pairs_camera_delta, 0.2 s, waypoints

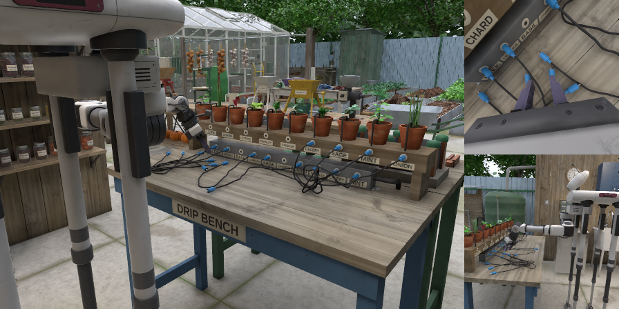R -103 -23 1504, 50 80 35, 24 26 -94, 31. Base. Camera 438, -1 -97 -26

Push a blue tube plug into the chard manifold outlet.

position x=+1 y=+15 z=-16 rotation rx=-0.4 ry=+6.3 rz=+1.7
